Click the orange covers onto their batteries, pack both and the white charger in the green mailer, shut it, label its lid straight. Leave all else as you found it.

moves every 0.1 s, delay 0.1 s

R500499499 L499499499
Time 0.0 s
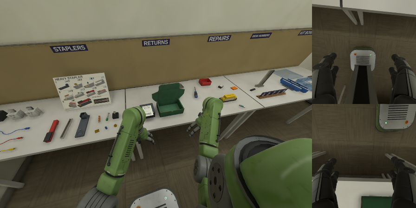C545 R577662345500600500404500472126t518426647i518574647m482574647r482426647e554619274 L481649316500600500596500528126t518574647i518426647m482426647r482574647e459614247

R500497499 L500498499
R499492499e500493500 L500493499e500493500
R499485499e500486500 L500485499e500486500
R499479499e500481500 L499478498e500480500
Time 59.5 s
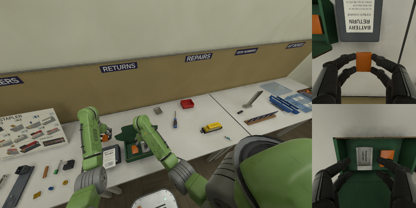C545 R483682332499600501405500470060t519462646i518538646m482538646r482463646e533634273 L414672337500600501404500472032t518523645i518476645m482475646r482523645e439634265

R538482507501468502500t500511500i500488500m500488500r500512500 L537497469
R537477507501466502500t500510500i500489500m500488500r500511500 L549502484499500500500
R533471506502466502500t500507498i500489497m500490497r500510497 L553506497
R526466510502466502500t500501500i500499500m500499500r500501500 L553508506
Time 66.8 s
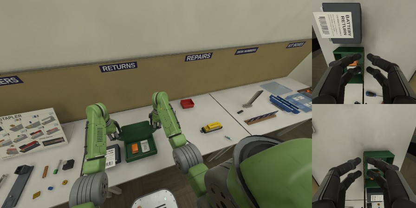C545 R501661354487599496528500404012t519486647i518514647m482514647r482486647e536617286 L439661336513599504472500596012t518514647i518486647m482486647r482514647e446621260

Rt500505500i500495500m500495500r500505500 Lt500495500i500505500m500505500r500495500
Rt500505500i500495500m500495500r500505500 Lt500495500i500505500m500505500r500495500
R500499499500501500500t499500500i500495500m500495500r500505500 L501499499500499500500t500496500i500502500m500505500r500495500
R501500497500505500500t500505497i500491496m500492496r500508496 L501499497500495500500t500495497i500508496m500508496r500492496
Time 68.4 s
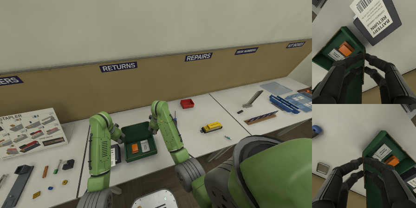C545 R500661346488598513441503419000t518493646i518506646m482507646r482494646e538629274 L444662329504598518407497536000t518506646i518493646m482493646r482506646e450633249

R496501491504525503500 L509501494504475499500
R495501490504524504500 L509501493505475499500
R495502489505524505500 L510502494507476499500
R495503489505525506500 L510503494508476498500
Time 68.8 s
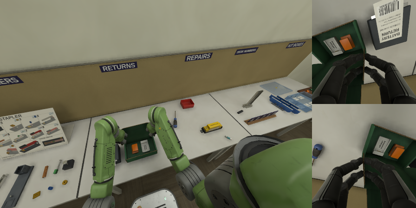C545 R498662343490597522416503446000t518493646i518506646m482507646r482494646e540634268 L447662327497597524400497499000t518506646i518493646m482493646r482506646e452637244

R496504489506523506500 L509503493509477498500
R499508486513516507500 L508507488514483500500
R503512481520508508500 L508512483521491504500
R506515478523503508500 L507515479524497506500
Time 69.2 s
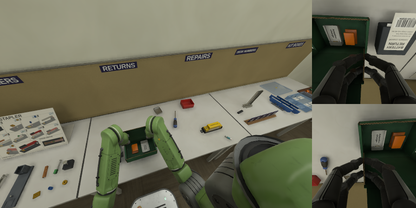C545 R497664338490593537403500475000t518493646i518506646m482507646r482494646e544640259 L451664324489593536405501468000t518506646i518493646m482493646r482506646e453643234

R506517480524500507500 L506517480524500507500
R505516484521499506500 L505516484521501506500
R503513489517499505500 L503513489517502504500
R501508495510499503500 L501508494510501502500
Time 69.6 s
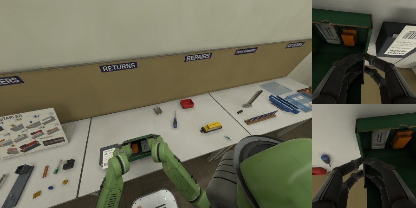C545 R498669333484577562403498477000t518493646i518506646m482507646r482494646e563644241 L453670319480577561406502466000t518506646i518493646m482493646r482506646e447647208

hold
R500501500
L500500501
hold
